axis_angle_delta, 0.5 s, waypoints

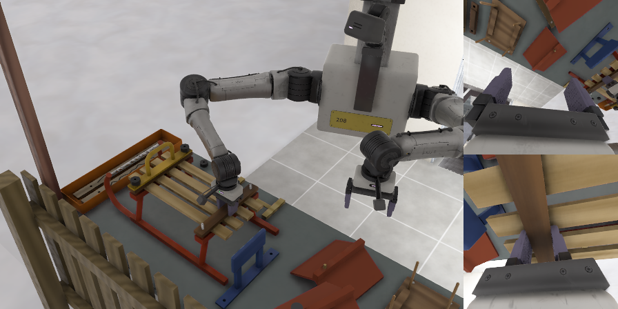R 464 -369 177, 0 0 -100, -37 -93 0, 35. L 599 63 436, 0 0 -100, 0 -100 0, 94. Base. Camera 1547 21 1298, -75 -26 -62, -31 95 -2

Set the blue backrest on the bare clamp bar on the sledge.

right position: 0.0 0.0 0.2; rotation: -0.23 -0.17 -0.96 0.8; gripper: 5.2
left position: 0.0 0.0 0.0
base: 0.0 0.0 0.0
